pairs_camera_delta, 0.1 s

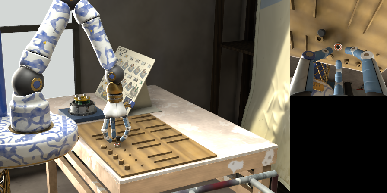R -116 159 1757, -1 96 27, 26 27 -93, 38, tips 0 -27 146, 24 14 147, -24 13 146. Base. Camera 708, 1 -96 -29

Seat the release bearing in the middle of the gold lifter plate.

position x=+1 y=+0 z=+1 grip=+1 thumb thumb_x=+0 thumb_y=+0 thumb_z=+0 index index_x=+0 index_y=+0 index_z=+0 middle middle_x=+0 middle_y=+0 middle_z=+0 | base forward=+0 left=+0 turn_left=+0.0
